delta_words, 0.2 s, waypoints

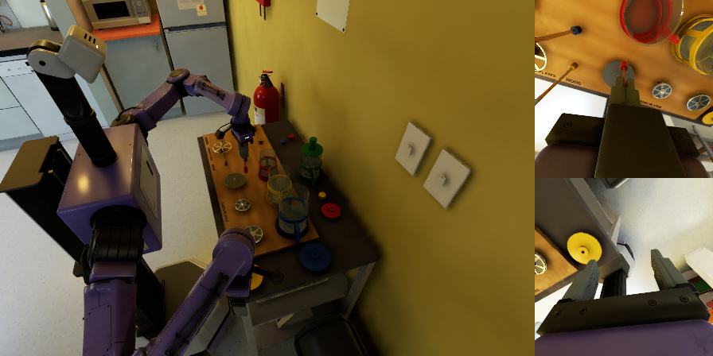R -81 701 294, 0 100 0, -6 0 -100, 81. L -110 677 827, 0 100 1, 45 1 -89, 5. Base. Camera 818, -2 70 71, 100 3 0

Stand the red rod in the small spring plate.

R right 0 L left 9 near 72 ccw 11 close 5 B500500500
